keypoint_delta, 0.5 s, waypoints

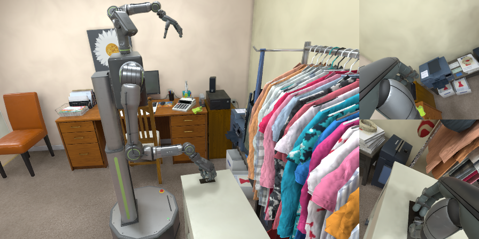R 127 887 1075, 0 100 0, 97 0 -23, 25, tips 18 35 148, 28 79 149, 7 77 149, -12 48 78, -26 47 71. L -57 30 1796, 0 100 0, -97 0 -24, 114, tips 18 13 147, 25 -124 148, 5 -124 149, -15 -125 145, -33 -123 122. Camera 1637, -2 40 92, 100 6 0

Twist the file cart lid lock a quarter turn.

R500504500515499497488499504t500508500i500492500m500494500r500500501l500500501 L500500500500500500500500500
